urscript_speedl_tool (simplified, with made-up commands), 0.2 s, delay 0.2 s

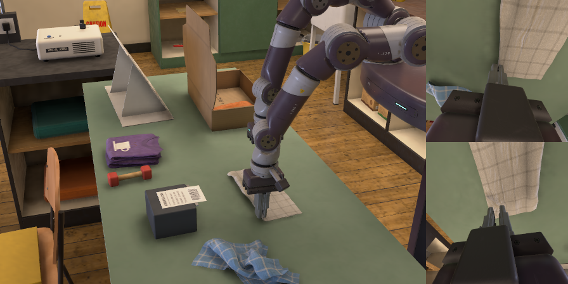R 145 762 1331, 1 100 1, -97 1 -25, 13. L 118 794 1115, -3 100 -1, 97 3 25, 2. Base. Camera 815, 0 47 89, 100 1 0

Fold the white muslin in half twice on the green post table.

right: speedl(in_tool([-0.020, -0.004, 0.057, 0.00, 0.00, 0.00]), a=5)
right: rq_move(219)
left: speedl(in_tool([0.000, 0.000, 0.000, 0.00, 0.00, 0.00]), a=5)
left: rq_move(253)
set_base([0.000, 0.000, 0.00])
